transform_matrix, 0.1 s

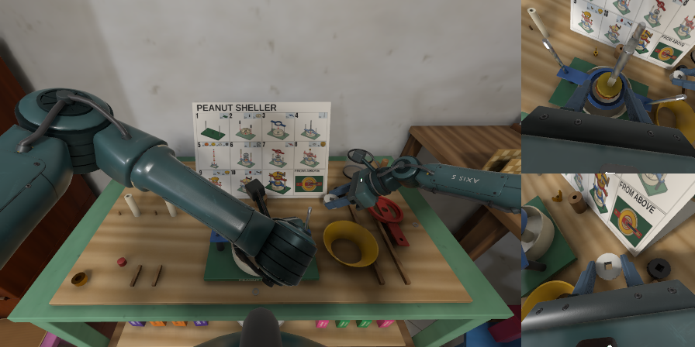R 569 -209 70, 29 62 -73, 91 -42 -1, 43. L 409 -3 150, 70 13 -71, 18 -98 0, 60. Base. Head 0 40. Camera 115 0 549, 77 0 -64, 0 -100 0
right matrix: 0.313 0.906 0.285 0.569 0.659 -0.424 0.621 -0.209 0.683 -0.007 -0.730 0.070; gripper: 0.043
left matrix: 0.695 0.185 0.695 0.409 0.128 -0.983 0.133 -0.003 0.708 -0.004 -0.706 0.150; gripper: 0.060
base: 0.000 0.000 0.000
head: 0.001 0.698

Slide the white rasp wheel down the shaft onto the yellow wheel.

right matrix: 0.421 0.838 0.348 0.552 0.631 -0.546 0.551 -0.183 0.651 -0.012 -0.759 0.104; gripper: 0.041
left matrix: 0.710 0.159 0.686 0.394 0.109 -0.987 0.115 0.027 0.696 -0.007 -0.718 0.175
head: 0.002 0.699
